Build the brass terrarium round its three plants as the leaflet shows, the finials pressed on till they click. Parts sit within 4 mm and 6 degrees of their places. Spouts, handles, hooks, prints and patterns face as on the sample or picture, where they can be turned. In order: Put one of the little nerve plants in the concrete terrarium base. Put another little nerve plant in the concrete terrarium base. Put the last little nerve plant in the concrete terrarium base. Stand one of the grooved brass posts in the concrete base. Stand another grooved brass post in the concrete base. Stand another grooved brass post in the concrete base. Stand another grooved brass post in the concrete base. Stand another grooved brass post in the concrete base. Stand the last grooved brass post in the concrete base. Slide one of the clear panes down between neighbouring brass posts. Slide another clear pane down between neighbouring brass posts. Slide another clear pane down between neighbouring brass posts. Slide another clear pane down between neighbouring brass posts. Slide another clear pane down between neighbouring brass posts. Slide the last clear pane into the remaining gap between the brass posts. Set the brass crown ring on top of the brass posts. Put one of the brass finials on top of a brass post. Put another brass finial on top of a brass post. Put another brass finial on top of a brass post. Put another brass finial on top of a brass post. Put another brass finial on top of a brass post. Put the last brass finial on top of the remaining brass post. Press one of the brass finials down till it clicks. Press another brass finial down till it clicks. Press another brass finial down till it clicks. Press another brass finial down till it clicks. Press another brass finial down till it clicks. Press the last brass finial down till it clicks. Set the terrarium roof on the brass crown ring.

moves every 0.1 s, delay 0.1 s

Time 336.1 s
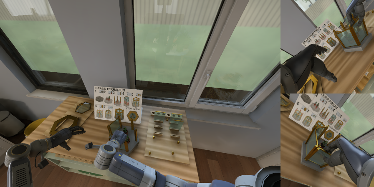C541 R465662318499599515519486597007t514535624i524557625m506557625r490543556l478541551e532634257 L401658319519594528446534423096t515512623i521394624m504394625r487393622l472396602e419634226

R501487499t501493500r500499505l500499503
R501482499r500499503l501498506
R502478499t500499501m501502501r500501505l501499503
R508474501r500499505l500500503
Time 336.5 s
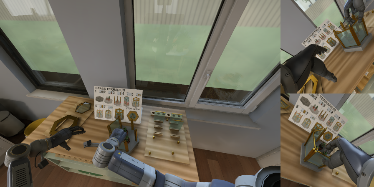C541 R465655318499599515519486597023t515527624i524566625m506566625r490541561l478540557e531634258 L401658319519594528446534423096t515512623i521394624m504394625r487393622l472396602e419634226

R516472505l500500502
R528478510500500499500r500500502
R538487514r500500501
R545494516l501500501
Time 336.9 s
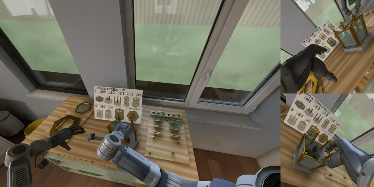C541 R476645322500599514519486597024t515527625i524566625m507566625r490541565l478540559e534635258 L401658319519594528446534423096t515512623i521394624m504394625r487393622l472396602e419634226

R548497517499499500500
R549499518
R549501518500500499500
R549502518
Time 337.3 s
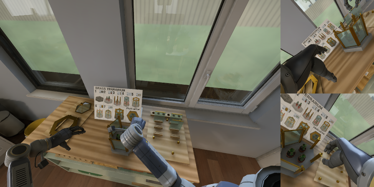C541 R497645330500599513518487598024t515527625i524566625m507566625r490540566l479540559e543637252 L401658319519594528446534423096t515512623i521394624m504394625r487393622l472396602e419634226

R549502518
R550503518500500499500
R550503518
R549504518
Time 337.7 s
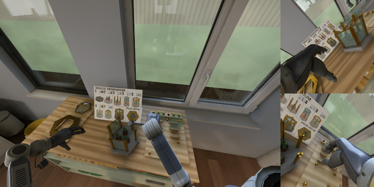C541 R518647338501599513518487598024t515527625i524566625m507566625r490540566l479540559e547638247 L401658319519594528446534423096t515512623i521394624m504394625r487393622l472396602e419634226

R549504518500500500500
R549505517
R549506518500499499500
R548507518
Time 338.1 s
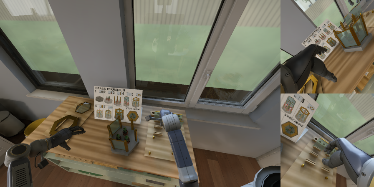C541 R539649347501599512517488598024t515527625i524566625m507566625r490540566l479540559e548638247 L401658319519594528446534423096t515512623i521394624m504394625r487393622l472396602e419633226

R548508517
R546509517500500500500
R543510516
R536511513500500499500
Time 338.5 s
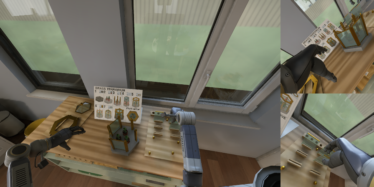C541 R559653354501599511516489598024t515527625i524566625m507566625r490540566l479540559e548637252 L401658319519594528446534423096t515512623i521394624m504394625r487393622l472396602e419634226

R529512510
R520512506
R512510503
R506507501
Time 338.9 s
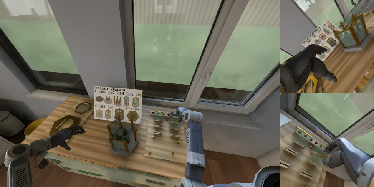C541 R568658358502599511516489598024t515527625i524566625m507566625r490540566l479540559e549637255 L401658319519594528446534423096t515512623i521394624m504394625r487393622l472396602e419634226

R502504500
hold
hold
hold
hold
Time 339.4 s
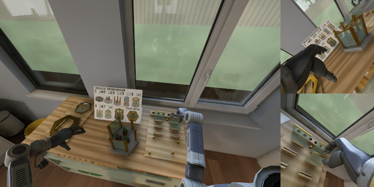C541 R569660358502599511516488598024t515527625i524566625m507566625r490540566l479540559e549637255 L401658319519594528446534423096t515512623i521394624m504394625r487393622l472396602e419634226

hold
hold
R500500499
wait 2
R500499499
R500500499t500505500i500496500m500495500
R500503498t500506500i500495500
R500509498t500506500m500494500
R500515498t500506500i500495500m500494500
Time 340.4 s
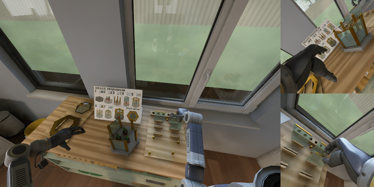C541 R568661358502599511516488598014t515532625i524562625m507561626r490540566l479540559e549637254 L401658319519594528446534423096t515512623i521394624m504394625r487393622l472396602e419634226

R501519498t500505500i500495500m500494500
R501517498t500506500i500495500m500494500
R501512499t500506500i499495500m500494500
R500506499t500506500i499495500m500495500
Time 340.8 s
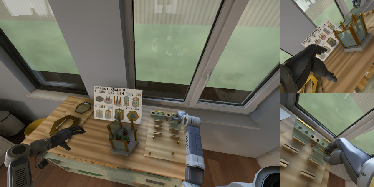C541 R568669358502599511516488598001t515539625i524556626m507554626r490540566l479540559e549637252 L401658319519594528446534423096t515512623i521394624m504394625r487393622l472396602e419634226

Rt500502499i500495500m499499499
Rt502520492i498492497m498490495r500500499l500500499
R501501499t505537480i496485492m498482489r500500497l500500497
Rt508548468i494478487m498476484
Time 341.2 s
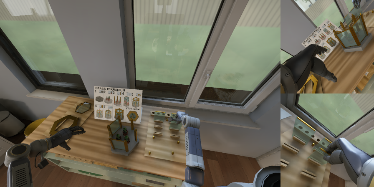C541 R568669358502599512516488598000t515541624i523553625m505553626r490540565l479540558e549637252 L401658319519594528446534423096t515512623i521394624m504394625r487393622l472396602e419634226

Rt508546469r500500497l501500498
Rt508545470r500500497l501501498
Rl501501498
Rt507544470r500500497l500500498
R500498499l500500498
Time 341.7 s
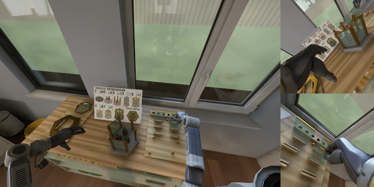C541 R568669358502599511516488598000t515542624i524553625m506553626r490540561l479541555e549637252 L401658319519594528446534423096t515512623i521394624m504394625r487393622l472396602e419634226

R500497499r500501497l500500498
R500492499
R501487499r500501498l500501498
R500480499
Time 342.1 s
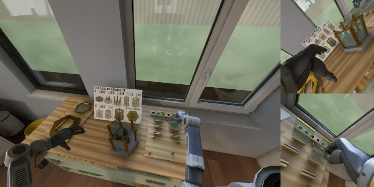C541 R568666357502599512516488598000t515542624i524553625m506553626r490541557l479541552e549637252 L401658319519594528446534423096t515512623i521394624m504394625r487393622l472396602e419634226

R498474499
R490468500500500501500r499501499
R480466500
R470467499
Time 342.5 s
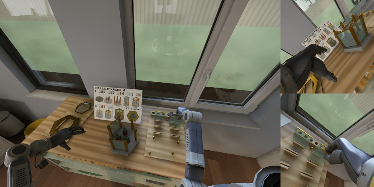C541 R564653358502599512517488598000t515542624i524553625m506553626r490542556l478541551e548637256 L401658319519594528446534423096t515512623i521394624m504394625r487393622l472396602e418634226

R463469499500500501500
R458471499
R456473499500500501500
R455475499
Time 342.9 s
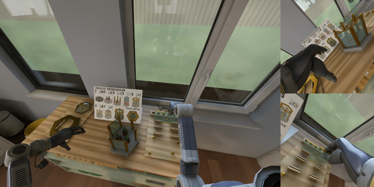C541 R546641358501599512517488598000t515542624i524553625m506553626r490542556l478541551e546635261 L401658319519594528446534423096t515512623i521394624m504394625r487393622l472396602e419634226

R454476499500500501500
R453476500500500502500
R453478500
R453479499500500501500
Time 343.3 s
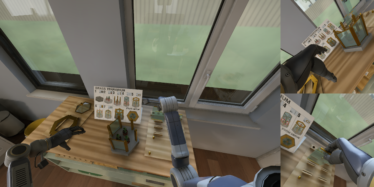C541 R528632358499599512517488598000t515542624i524553625m506553626r490542556l478541551e542633266 L401658319519594528446534423096t515512623i521394624m504394625r487393622l472396602e419634226

R452479499500500501500
R452480499
R452481499500500502500
R452482499
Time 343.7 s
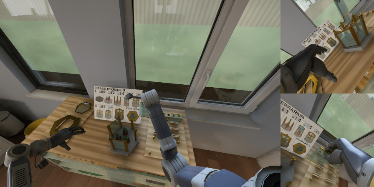C541 R507623358498599512517489598000t515542624i524553625m506553626r490542556l478541551e534628275 L401658319519594528446534423096t515512623i521394624m504394625r487393622l472396602e419634226

R453484499
R454487499501500501500
R456490498501500502500
R462497498
